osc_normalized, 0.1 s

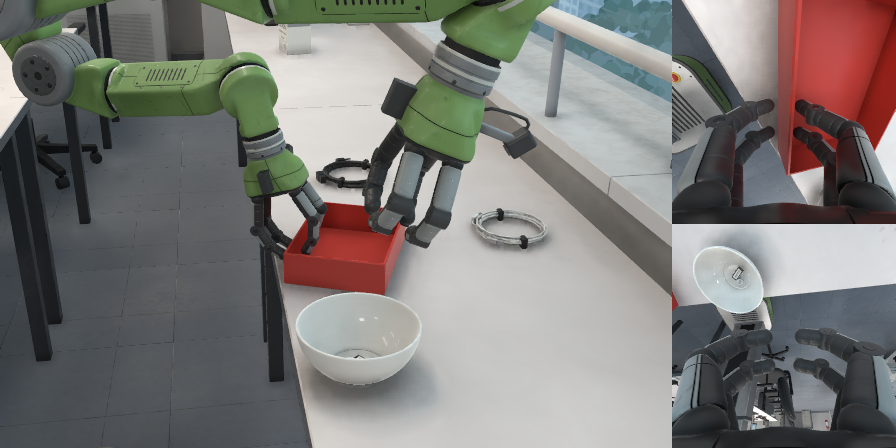R 525 -405 249, -37 3 -93, -8 -100 0, 21, tips 18 -19 130, 18 19 130, -18 18 130, -18 -18 130. L 483 16 32, 26 -10 -96, 89 -37 28, 22, tips 18 19 147, 18 -19 147, -18 -19 147, -18 19 147. Camera 366 -1066 565, 15 90 -42, 99 -16 1

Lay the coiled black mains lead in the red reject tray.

[0.000, 0.000, 0.000, 0.000, 0.000, 0.000, 0.66, 0.000, 0.000, 0.000, 0.000, 0.000, 0.000, 0.000, 0.000, 0.000, 0.000, 0.000, 0.000, 0.003, 0.003, 0.096, 0.000, 0.000, 0.000, 0.45, 0.000, 0.031, 0.000, 0.000, -0.037, 0.000, 0.000, -0.038, 0.000, 0.000, 0.037, 0.000]
